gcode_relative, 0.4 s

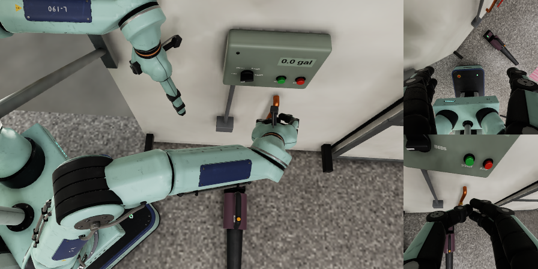R 758 -346 945, 65 23 -73, 57 -78 26, 0, tips 0 -7 175, 15 7 177, -15 6 177. L 544 -61 1030, 0 0 -100, 0 -100 0, 152, tips 0 92 177, 15 -91 178, -15 -91 178. Camera 373 -430 1746, 22 24 -94, 75 -66 0

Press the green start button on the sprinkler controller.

T1 G91 G1 X-0.8 Y0.7 Z-0.2 A0.0 B0.0 C0.1 S0.0
T1 M100 (middle) 0.0 0.5 1.1
T2 G91 G1 X0.1 Y0.9 Z0.0 A0.0 B0.0 C0.1 S152.3
